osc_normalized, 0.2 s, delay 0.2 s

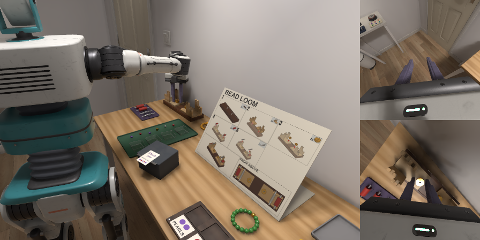R 492 -556 51, 0 0 -100, -56 -83 0, 35. L 516 262 314, 69 -14 -71, -20 -98 0, 46. Camera -737 -292 586, 86 -19 -47, -23 -97 -2

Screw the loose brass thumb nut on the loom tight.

[0.000, 0.001, 0.003, 0.000, 0.000, 0.518, 0.46, 0.000, 0.000, 0.000, 0.000, 0.000, 0.000, 0.28]
